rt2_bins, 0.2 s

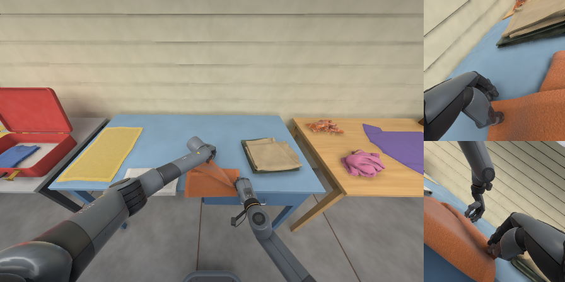R 498 -123 869, 63 10 -77, 76 12 64, 0, tips 16 38 124, 24 50 125, 6 51 126, -13 48 120. L 692 10 838, -1 0 -100, -87 49 1, 34, tips 16 -21 124, 26 -72 125, 6 -72 124, -15 -72 121. Base. Head 0 43. Camera 132 0 1508, 73 0 -68, 0 -100 0

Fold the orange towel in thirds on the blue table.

0 128 128 128 128 128 128 255 128 128 128 128 128 128 128 128 128 128 128 128 127 129 128 128 128 128 192 128 126 128 128 131 128 128 130 128 129 130 128 128 128 128 128 128
